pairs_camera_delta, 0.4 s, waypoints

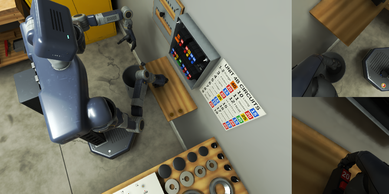R 97 -103 1206, 6 37 93, 96 -28 5, 68, tips 15 6 125, 23 89 125, 6 89 125, -10 40 60, -21 40 54. L -152 -382 1232, -58 62 52, -79 -26 -56, 96, tips 15 12 123, 23 -104 125, 6 -106 125, -10 -40 66, -22 -39 59. Base. Camera 1989, 3 -39 -92

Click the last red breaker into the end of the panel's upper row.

R: position x=+6 y=-18 z=-56 rotation rx=+4.1 ry=+15.7 rz=-4.9 grip=-14 thumb thumb_x=+7 thumb_y=+65 thumb_z=-26 index index_x=-2 index_y=-36 index_z=-7 middle middle_x=+0 middle_y=-34 middle_z=-9 ring ring_x=+0 ring_y=+1 ring_z=-3 little little_x=+0 little_y=+1 little_z=-2 | L: position x=-1 y=-1 z=+0 thumb thumb_x=+0 thumb_y=-1 thumb_z=+0 index index_x=+0 index_y=-2 index_z=+0 middle middle_x=+0 middle_y=-1 middle_z=+0 ring ring_x=+0 ring_y=+0 ring_z=+0 little little_x=+0 little_y=+0 little_z=+0 | base forward=+0 left=+0 turn_left=+0.0
